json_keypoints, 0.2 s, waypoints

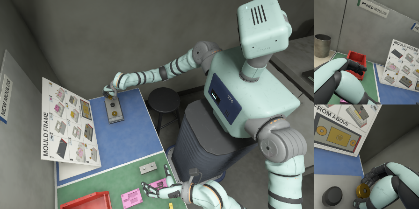R 523 -376 867, -1 -1 -100, 69 -72 0, 31, tips 12 17 104, 20 60 105, 5 60 105. L 438 165 1029, 21 -87 -44, -94 -30 15, 81, tips 13 10 103, 18 -89 104, 3 -89 105. Base. Camera 512 307 1682, -23 -54 -81, -94 34 4
{"right": {"points": [524.0, -375.4, 986.7, 505.4, -357.7, 866.8, 540.6, -394.6, 866.7], "thumb": [11.8, 16.6, 104.5], "index": [19.9, 60.2, 105.2], "middle": [5.2, 60.1, 104.8]}, "left": {"points": [413.7, 269.5, 1081.7, 391.1, 149.7, 1036.2, 485.8, 179.8, 1020.8], "thumb": [12.7, 10.3, 103.3], "index": [17.8, -89.0, 104.3], "middle": [3.4, -89.5, 105.3]}, "base": [0.0, 0.0, 0.000]}

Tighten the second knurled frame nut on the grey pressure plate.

{"right": {"points": [523.8, -376.4, 986.5, 497.1, -367.9, 866.6, 549.2, -385.3, 866.4], "thumb": [12.9, 15.5, 104.3], "index": [19.9, 62.7, 105.2], "middle": [5.2, 63.1, 104.9]}, "left": {"points": [413.7, 269.6, 1081.7, 391.1, 149.7, 1036.3, 485.8, 179.9, 1020.8]}, "base": [0.0, 0.1, -0.001]}
